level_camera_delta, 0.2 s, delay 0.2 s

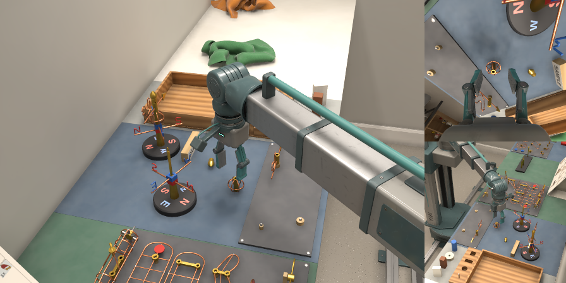R 5 714 835, -1 100 0, -71 0 71, 52. Base. Camera 784, -3 61 80, 100 5 0

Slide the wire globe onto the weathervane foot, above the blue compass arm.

R509510502500500500500 B500500500
